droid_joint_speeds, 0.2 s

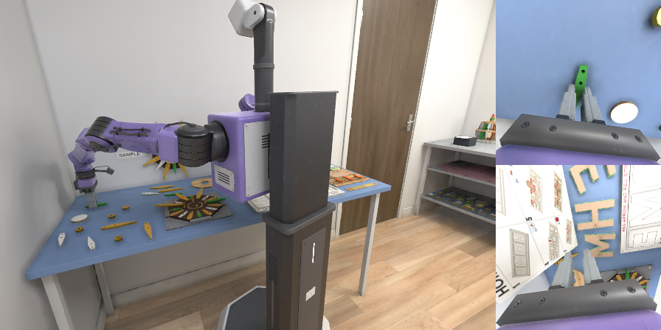R joints 124 61 69 125 -37 -108 20, 400 -210 197, 0 0 -100, -97 26 0, 21. L joints 102 40 35 46 -26 -78 88, 610 485 15, 0 0 -100, -96 27 0, 15. Torso joints 628. Base. Camera -526 516 455, 76 -58 -29, -62 -79 -2

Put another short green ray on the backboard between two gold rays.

[0.00, 0.01, 0.00, 0.00, 0.00, 0.00, 0.00, 0.78, 0.21, 0.08, 0.03, 0.14, -0.07, -0.17, 0.13, 1.00, 0.000, 0.000, 0.000, 0.00]
